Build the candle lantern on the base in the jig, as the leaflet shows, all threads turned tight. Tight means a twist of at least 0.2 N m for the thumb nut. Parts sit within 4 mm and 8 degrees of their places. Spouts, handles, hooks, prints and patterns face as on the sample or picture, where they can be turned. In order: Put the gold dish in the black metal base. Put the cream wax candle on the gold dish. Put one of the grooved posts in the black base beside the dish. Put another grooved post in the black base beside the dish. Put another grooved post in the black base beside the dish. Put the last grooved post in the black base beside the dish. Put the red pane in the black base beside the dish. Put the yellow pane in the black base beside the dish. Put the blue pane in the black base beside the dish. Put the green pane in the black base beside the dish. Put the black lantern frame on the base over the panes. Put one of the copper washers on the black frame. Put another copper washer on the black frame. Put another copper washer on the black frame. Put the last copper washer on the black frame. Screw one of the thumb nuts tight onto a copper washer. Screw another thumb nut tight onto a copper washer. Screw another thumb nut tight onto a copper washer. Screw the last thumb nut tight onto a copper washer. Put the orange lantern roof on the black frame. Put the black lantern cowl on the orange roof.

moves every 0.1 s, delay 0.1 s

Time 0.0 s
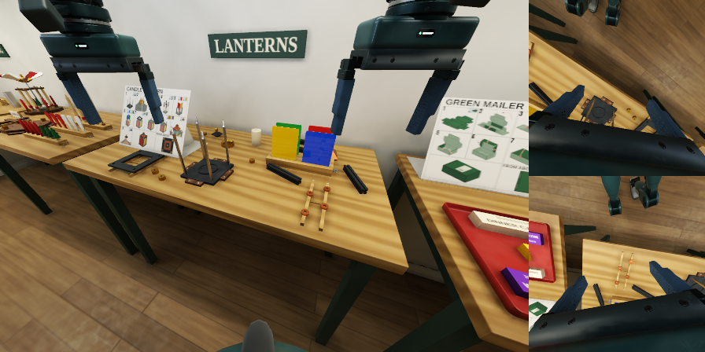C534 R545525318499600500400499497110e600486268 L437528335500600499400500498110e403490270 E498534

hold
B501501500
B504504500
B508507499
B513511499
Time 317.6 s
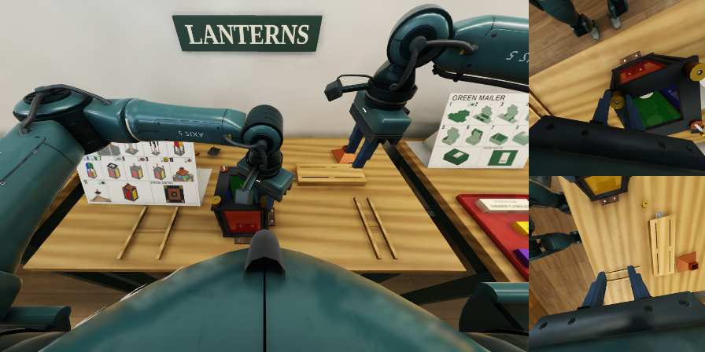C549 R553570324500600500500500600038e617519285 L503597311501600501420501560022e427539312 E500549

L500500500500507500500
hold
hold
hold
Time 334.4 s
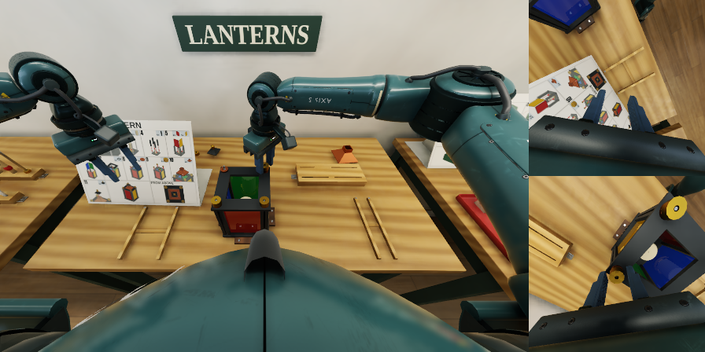C549 R503595343500600500436500423034e572533313 L417583324500600499430500428040e373535264 E500549

R500500500500534500500
R500500500499546500500
R500500500499552500500
R500500500499555499500
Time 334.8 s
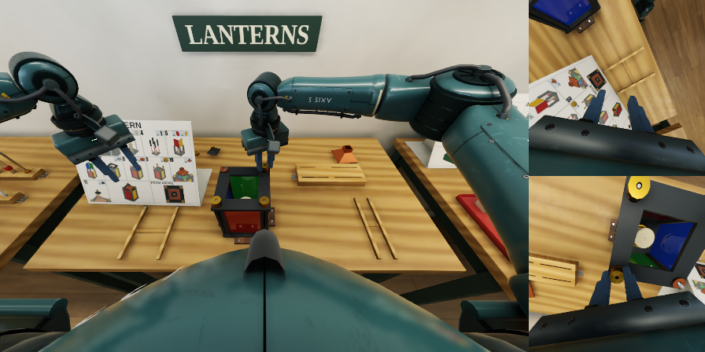C549 R503595343500600500409500458023e572533313 L417583324500600499430500428040e373535264 E500549

R500500500499556500500
R500500499500556500500
R500500499499556500500e498493500
R500500499499556500500
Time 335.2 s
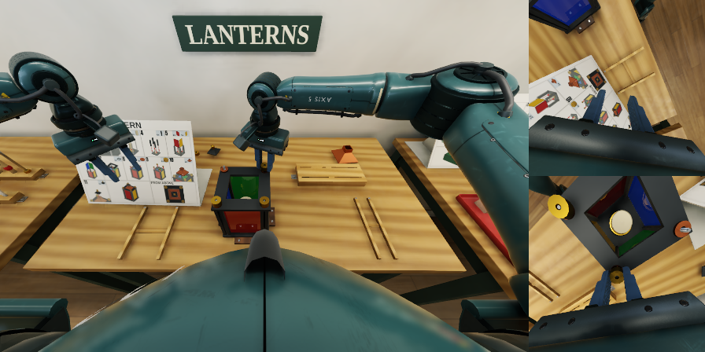C549 R503595343500600500413500549022e571532313 L417583324500600499430500428040e373535264 E500549

R500500499499556500500
R500500499499556500500
R500500499499556500500
R500500499499556500500
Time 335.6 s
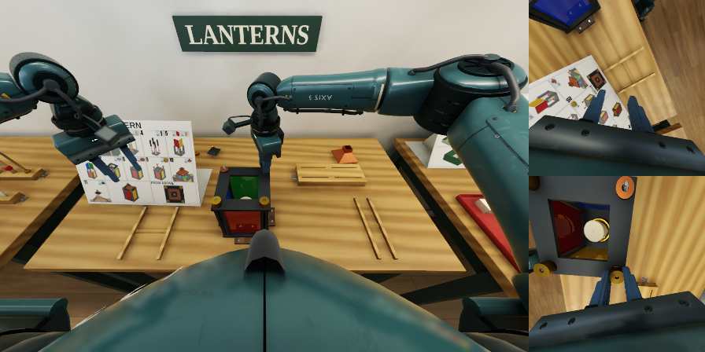C549 R503596343499600501480499598022e571529313 L417583324500600499430499428040e373535264 E500549

R500500499499556500500
R500500499499556501500
R500500499499556501500
R500500499499556501500
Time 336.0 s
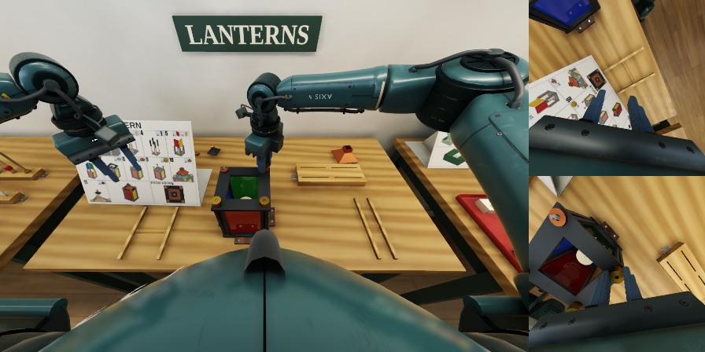C549 R503596343499600501560499580022e571528313 L417583324500600499430499428040e373535264 E500549

R500500499499556501500e499493499
R500500499499556501500
R500500499499556501500
R500500498499556501500
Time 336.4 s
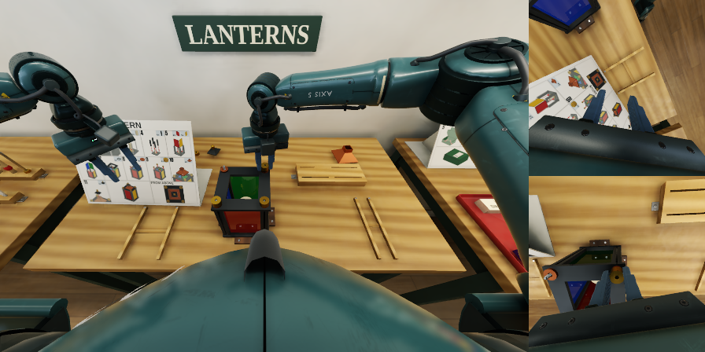C549 R503595343500600502600500508022e570525312 L417583324500600499430499428040e373535264 E500549

R500500498499556501500
R500500498499556501500
R500500499499556501500
R500500499499556501500
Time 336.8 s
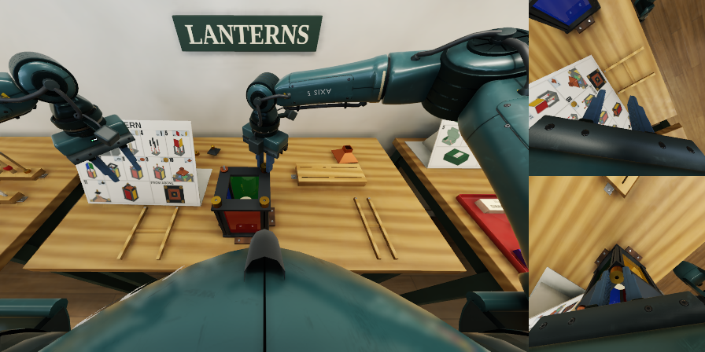C549 R503595343501600501572501430022e569523312 L417583324500600499430500428040e373535264 E500549

R500500499500555501500e498491498
R500500499500549501500
R500500499500540501500
R500500499500523501500
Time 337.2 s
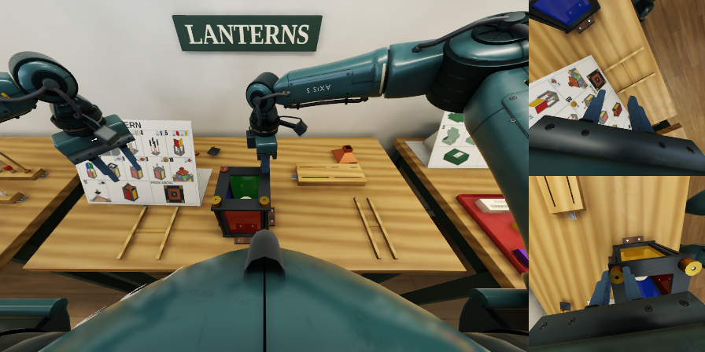C549 R503595343501600501510501401022e568519311 L417583324500600499430499428040e373535264 E500549

R500500499500508501500
hold
hold
R500500499500483500512
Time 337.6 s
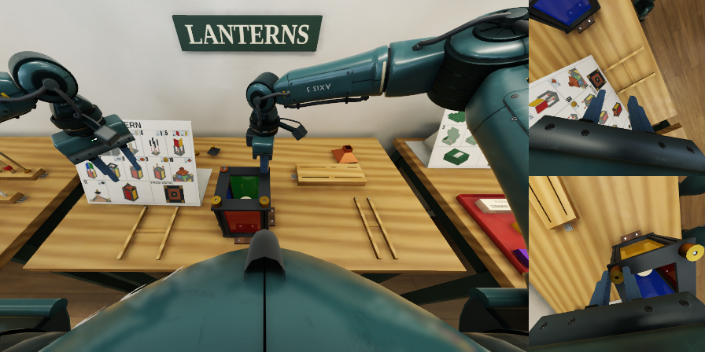C549 R503595343500600501489501401022e568519311 L417583324500600499430500428040e373535264 E500549

R500500499500465500500
R500500500500454501500
R500500500499447500500
R500500500499444500500
